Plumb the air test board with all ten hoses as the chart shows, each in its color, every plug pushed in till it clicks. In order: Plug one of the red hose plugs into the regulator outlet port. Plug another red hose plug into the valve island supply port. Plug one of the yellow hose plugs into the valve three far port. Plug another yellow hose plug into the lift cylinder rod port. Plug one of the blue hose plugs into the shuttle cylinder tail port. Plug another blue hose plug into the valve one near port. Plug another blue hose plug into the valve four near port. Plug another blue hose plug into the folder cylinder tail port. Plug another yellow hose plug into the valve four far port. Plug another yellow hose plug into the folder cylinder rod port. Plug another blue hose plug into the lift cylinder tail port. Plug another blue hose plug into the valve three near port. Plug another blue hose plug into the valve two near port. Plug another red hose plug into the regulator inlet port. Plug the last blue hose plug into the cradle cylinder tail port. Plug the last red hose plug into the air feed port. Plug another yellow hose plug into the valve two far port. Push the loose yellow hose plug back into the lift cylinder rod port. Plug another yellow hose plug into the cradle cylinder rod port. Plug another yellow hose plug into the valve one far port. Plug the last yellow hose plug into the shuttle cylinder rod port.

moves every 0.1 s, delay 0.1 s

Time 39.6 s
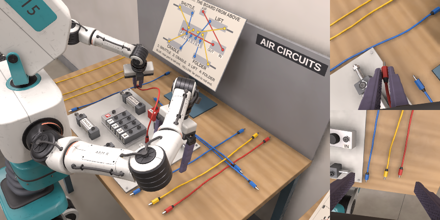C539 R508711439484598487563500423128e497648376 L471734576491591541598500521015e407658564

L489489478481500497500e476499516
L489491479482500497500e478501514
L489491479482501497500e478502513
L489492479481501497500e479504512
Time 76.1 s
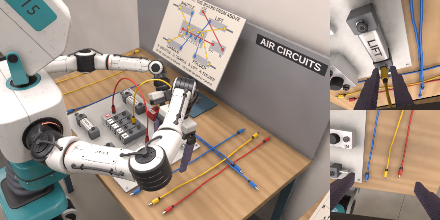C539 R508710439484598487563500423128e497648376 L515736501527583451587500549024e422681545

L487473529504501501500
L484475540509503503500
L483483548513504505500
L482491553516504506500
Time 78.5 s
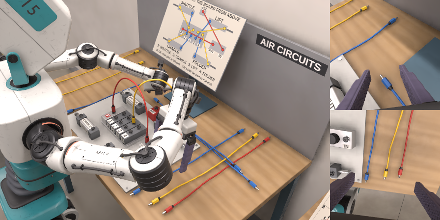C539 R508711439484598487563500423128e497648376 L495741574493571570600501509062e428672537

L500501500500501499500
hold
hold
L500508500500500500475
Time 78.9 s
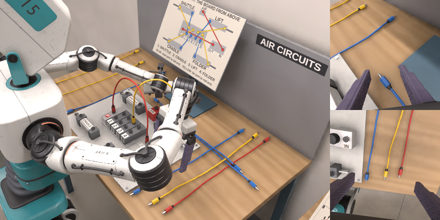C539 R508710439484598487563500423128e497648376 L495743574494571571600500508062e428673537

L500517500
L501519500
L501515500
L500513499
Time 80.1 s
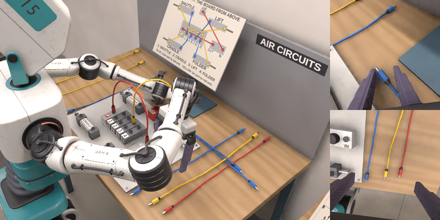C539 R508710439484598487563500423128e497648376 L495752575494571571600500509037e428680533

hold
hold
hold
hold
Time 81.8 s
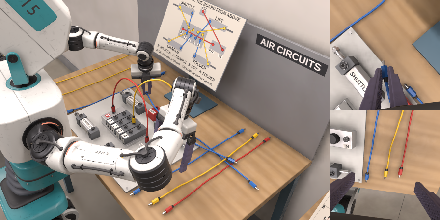C539 R508710439484598487563500423128e497648376 L482735565499598522599498511013e410664561

L489488487481499498500
L490488487482500498500
L492488487482500498500e485501510
L493489488481499498500
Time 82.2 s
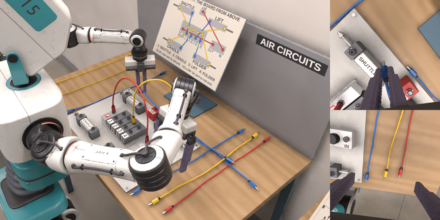C539 R508710439484598487563500423128e497648376 L478730559502600494599498512013e402665568

L494489490481499498500
L495489491481499497500
L497489492481499497500
L497491494481499498500
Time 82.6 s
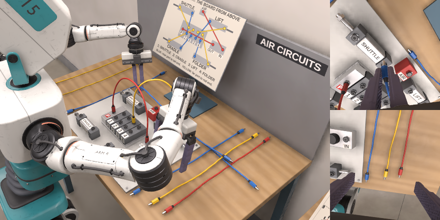C539 R508710439484598487563500423128e497648376 L475724554506594466599498514013e397667572

L499491495482500498500
L500492497482500498500
L502493498482499498500
L503500497483499497500
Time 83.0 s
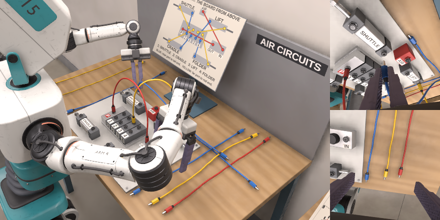C539 R508710439484598487563500423128e497648376 L475721553509580441599500515013e396672572

L503508495485499498500
L502517493491500499500
L502521491
L501515494
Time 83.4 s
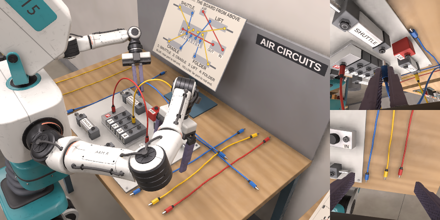C539 R508710439484598487563500423128e497648376 L476725550511568428599500516013e399678569

hold
hold
hold
hold
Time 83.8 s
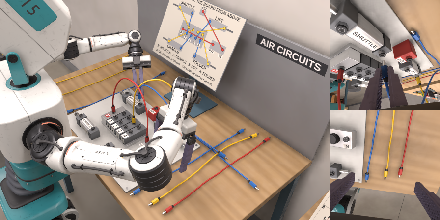C539 R508710439484598487563500423128e497648376 L476728549511569428599500516013e399681569

hold
L500505500
L500509500
L500509499e500500500
L500506499
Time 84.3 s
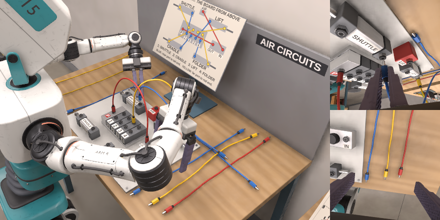C539 R508710439484598487563500423128e497648376 L476730549511569428599500516013e399681569

L500507500
L500508501
L501506500
L501504501
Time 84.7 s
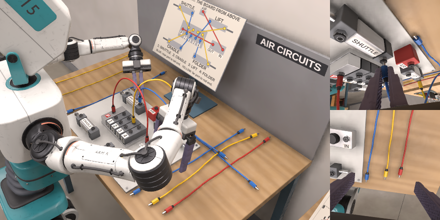C539 R508710439484598487563500423128e497648376 L476733549511568428599500515013e400682568

hold
hold
L501509501502499500500
L501514500503499500500
L501516500503499500500
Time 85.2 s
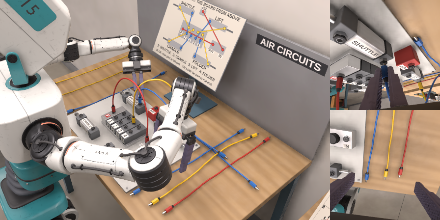C539 R508710439484598487563500423128e497648376 L476734549511569428599500516013e400682568

L501517500504500501500
hold
hold
L501509501502499501500
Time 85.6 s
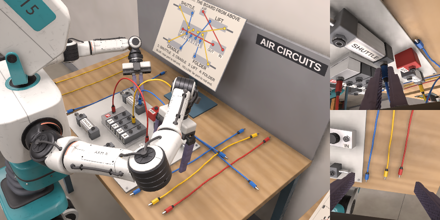C539 R507710439484598487563500423128e497648376 L476735549511570429599500515013e399683568

L501505501501499501500
L501502501500499500500
L501499501499500500500
hold
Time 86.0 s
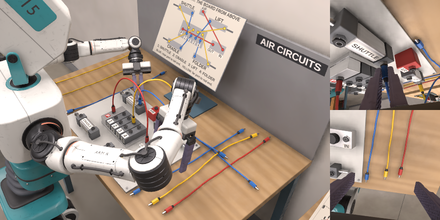C539 R508711439484598487563500423128e497648376 L476735549511569428599500516013e399683568

hold
L501499501
hold
R502502501500499500460 L501499501500499500510
R511509508497493500460
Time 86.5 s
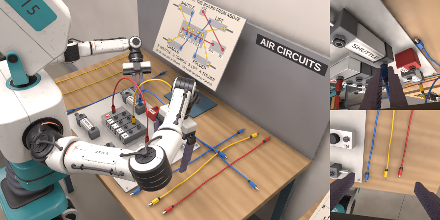C539 R508710439484598487563500423128e497648376 L476735549511569428599500515013e400683568

R521516515495486500460
R526518518494482500500
R527518518494482499500
R527516517495482499500
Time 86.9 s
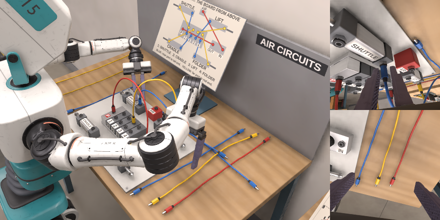C539 R517717445487596476578495438128e501648388 L476735549511569428599500516023e400683568

R527513516495482499460e505501535 L500498501
R528510514495482498460e503500534 L499488508
R528508514495482498460e501501531 L495477516501500500504
R527507513494482499464 L485474517502497504500
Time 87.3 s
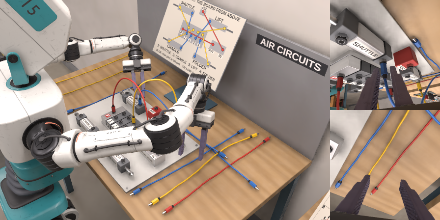C539 R529722452496594466592490462053e504649404 L476731551512569428599500516023e400682568

R527505513494481499500 L475478515503493509500
R527504512494481499500 L467488512505491512500
R527503511495482498500 L465496508505490513500e464491517
R526502510495482498500 L465500506505489514500e467491514
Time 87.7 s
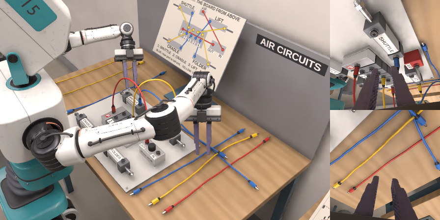C539 R541724457507590458599488490028e504651418 L464724558509575434595512527027e390677575

R525502511494482499500 L466500506505489514500e472491511
R523502511494482499500 L468500505505489514500
R522501512494481499500 L470501504505489514500
R520502511495481499500 L472502503505490514500
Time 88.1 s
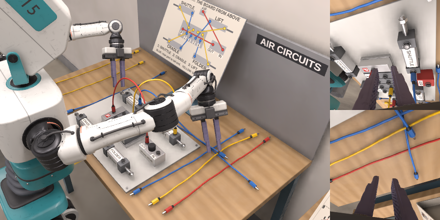C539 R551725462520586453598488518028e502653428 L450724560504581442585528545027e376673580

R518503512495482499500 L474502503505490514500
R517503513494482499500 L476502502505490514500
R515504513494482499500 L477502501506489514500
R512506513495482499500 L478502500506489514500
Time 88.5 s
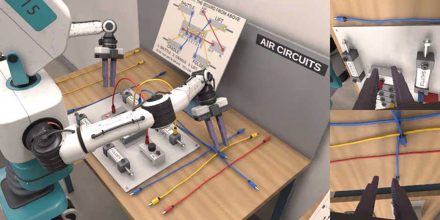C539 R559726468533582453588490546028e500656435 L439725561495586449569540561027e368671581

R510508514495482499534e497500507 L479503499505490515500
R507510515494482499500 L481504499505490514500
R505511517494482499500 L482504499506489514500
R502514517495482499500 L482504498506489514500
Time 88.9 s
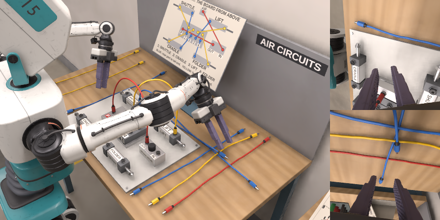C539 R563730474546577457572495569049e499657438 L430726561485588456548546575027e366669582

R501517516495483500500 L483503497505489514500
R500525511496488500500e501518503 L484504497505489514500e501496501
R500529507498493500500 L484504496505490514500e502496500
R500520502 L485504495505490514500e503498500
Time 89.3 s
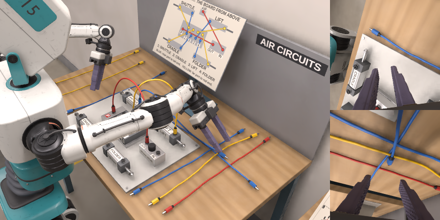C539 R563740480555575462556500583062e499662440 L422728560473587460524547585027e365668582

L485505495506489514500e503499501
L484505495506489514500e503500501
L485504495506489514500e503501501
L485504495505489514500e503501501
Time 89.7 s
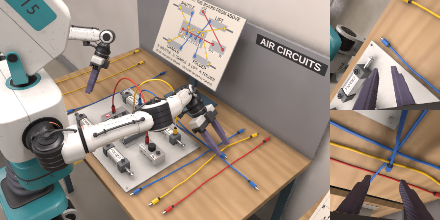C539 R563743480556575463555500584062e499665440 L415730558462584462499541591027e366667582

R500500500 L484504494505489514500e502501501
Re500501500 L484504494505490513500e502497500
Re500501499 L484504494506490513500e502492500
L483503494506489514500e500495500
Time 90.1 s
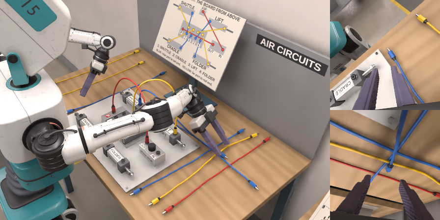C539 R563743480556575463555500584062e499665440 L408732555451578461477531592027e367667582

Re500500501 L482503494506489514535e499499500
L480504494505489514500e497502500
Re500501500 L480503494505489514500e497498500
L480504494506489514500e497495500
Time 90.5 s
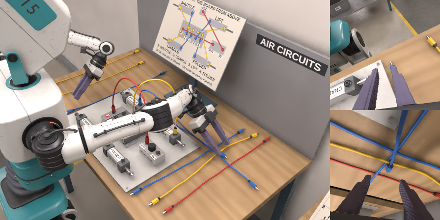C539 R563743480556575463555500584062e499665440 L400734552442570459456515588029e367666582

L481507494505490513500e498497500
L486517496503493509500
L492525498502496505500
L497517499501498502500
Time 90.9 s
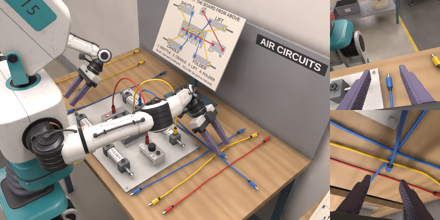C539 R563743480556575463555500584062e499665440 L393739550437563455443501582062e366666582

L499506500
hold
L500500500
R500501501500500500461
R500508503500502500500
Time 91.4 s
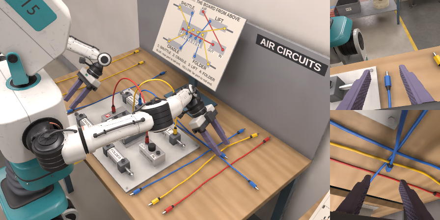C539 R563743480556575463555500584062e499665440 L392742550437563455442500582062e367668582

R500514505500504500500
R501516504500503500500
R501514502
R500512501
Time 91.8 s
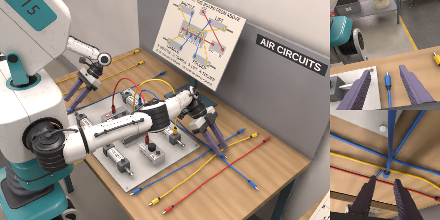C539 R563748482554575461558501581028e496670445 L392742550437563455442500582062e367668582

R500510500
R500507500
hold
hold
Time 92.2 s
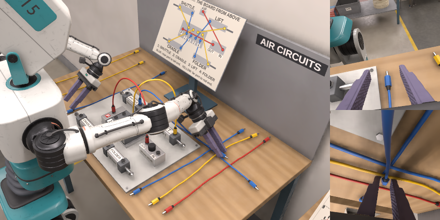C539 R563751482554575461558500581023e496673446 L392742550437563455442500582062e367668582

R500503500500500500477
hold
hold
hold
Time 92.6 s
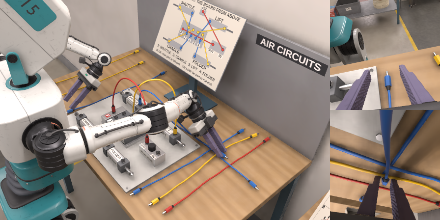C539 R563751482554574461558500581016e496673446 L392742550437563455442500582062e367668582

hold
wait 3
R499487502502501501500
R496471503503502501500
R490457503507506502500
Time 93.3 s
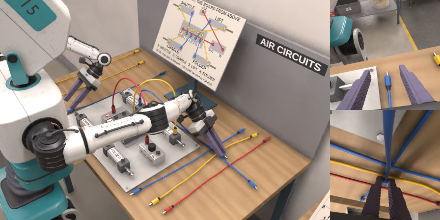C539 R563750482554575461559500581015e496672445 L392742550437563455442500582062e367668582

R483453504510509502500e506464483
R480450504512511503500
R478451505512511503500
R477452505512511503500
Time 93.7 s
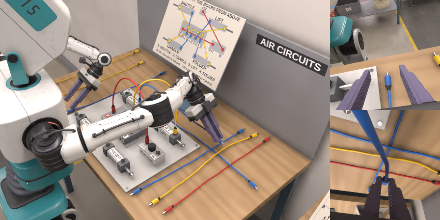C539 R557730484548581467568490573015e499657438 L392742550437563455442500582062e367668582

R475453506511511503500
R473453507511510503500e497474488
R471454508511510503500e495474489
R469456508511510503500e495477490
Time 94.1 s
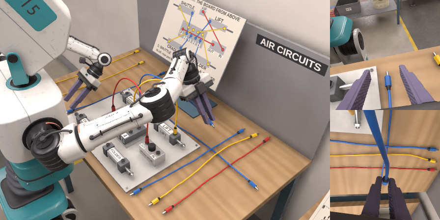C539 R546709487540588475578481559015e499645431 L392742550437563455442500582062e367668582

R468458508511510503500e495480491
R466459508511509503500e494480492
R464460509510509503500
R462462510511510503500
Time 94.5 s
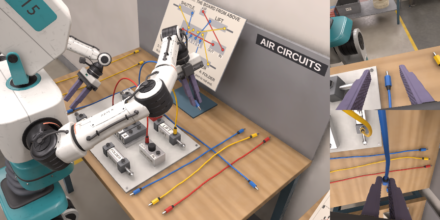C539 R532690490534593486587475543015e497636426 L392742550437563455442500582062e367668582

R460465511512511503500
R458468512513511503500
R456472513513511504500e492484495
R455478514513512504500
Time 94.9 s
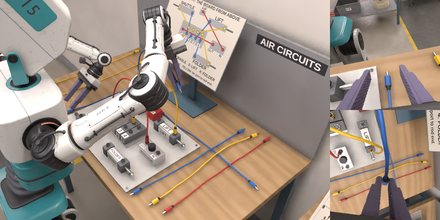C539 R514674495529596498593472524015e494629424 L392742550437563455442500582062e367668582

R454483515514512504500
R453489515514511504500
R454494514514511503500
R454502514514512503500e495492496
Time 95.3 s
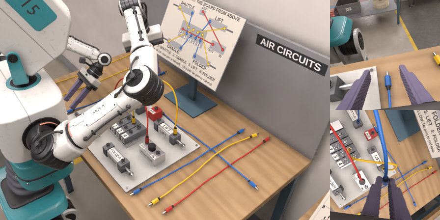C539 R494666502526596514597474501015e491624422 L392742550437563455442500582062e367668582

R454508514515512504500e495493497
R455516514514512504500e497496500
R456523514514511504500e497498505
R459530514514511504500e497499509
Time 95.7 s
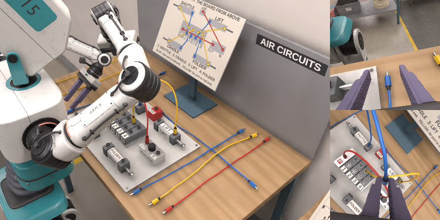C539 R473669508526592529595480478015e489621422 L392742550437563455442500582062e367668582

R462535513513511504500e496499513
R468540512512510504500
R474543512512509503500
R481547511510508503500
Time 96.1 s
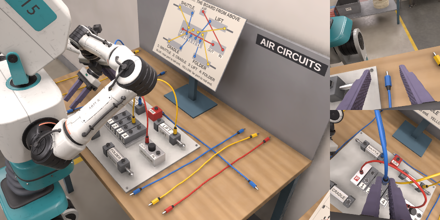C539 R457684514528586543591490459015e486620428 L392742550437563455442500582062e367668582

R486550509508507502500
R490551509506505502500e495515530
R493550509504503501500
R497546508
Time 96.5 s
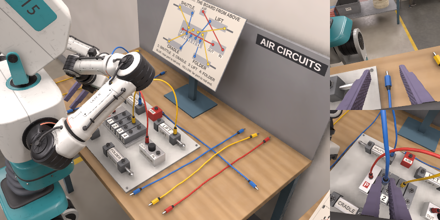C539 R450706518531581550586498449015e484625441 L392742550437563455443500582062e367668582

R501540507
R504532508
R505526508e500515511
R503515505
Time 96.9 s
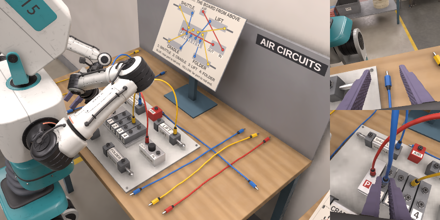C539 R450724522531580551586499448015e484635450 L392742550437563455443500582062e367668582

hold
hold
hold
hold
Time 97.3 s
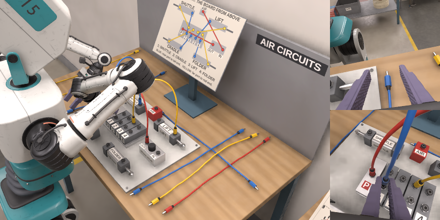C539 R451728523531580551586499449015e484637452 L392742550437563455443500582062e367668582

R500504501
R500507501500500501500
R500507500
R500505500
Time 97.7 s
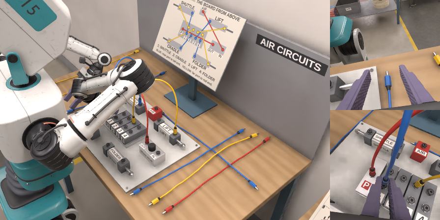C539 R451729523531580551586500449015e484638453 L392742550437563455442500582062e367668582

R500507500
R500508500
R499507500
hold
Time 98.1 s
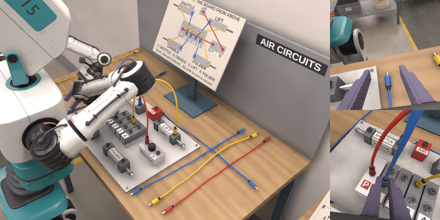C539 R451731523531580552586500448015e485640453 L392742550437563455442500582062e367668582

R500507500499500501500
hold
hold
hold
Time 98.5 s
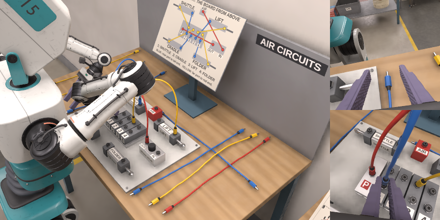C539 R451731523532579552586500448015e484640453 L392742550437563455442500582062e367668582

hold
R500497500
R500489499
R500488500e497489496
Re497493499
